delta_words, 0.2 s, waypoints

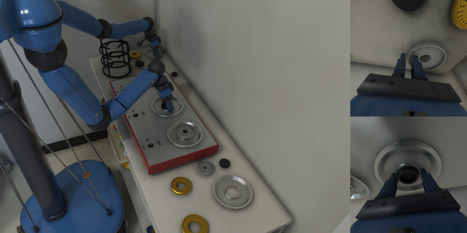R -4 919 1068, 23 97 10, -40 0 92, 63. L -79 974 1600, 23 97 10, -40 -1 92, 20. Base. Camera 1007, 2 68 73, 100 -4 0

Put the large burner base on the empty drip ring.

R down 1 tipaway 0 open 12 L right 0 close 20 B500500500
